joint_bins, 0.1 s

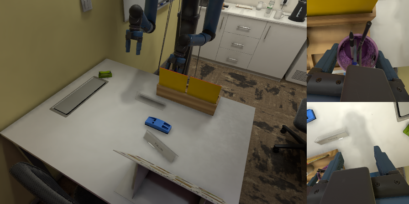R joints -12 14 117 0 -111 21, 536 -119 582, 33 7 -94, -14 -98 -12, 72. L joints -15 -10 116 0 -85 0, 442 118 441, 36 -10 -93, -26 -97 0, 84. Torso joints 726. Base. Camera 1417 462 1144, -66 -32 -68, -46 89 3

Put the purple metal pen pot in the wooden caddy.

128 128 128 128 128 128 196 128 127 125 128 132 128 202 128 128 128 128
